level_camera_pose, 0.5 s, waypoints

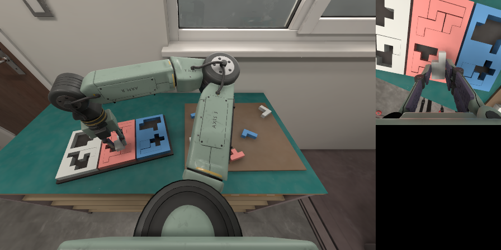R -281 424 269, -3 100 8, 88 -1 48, 31. Base. Head 0 50. Camera 517, 0 77 64, 100 0 0
R430606317497600508588499548031 B500500500 E500500

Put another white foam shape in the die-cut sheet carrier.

R400608305498599510595499530031 E501500
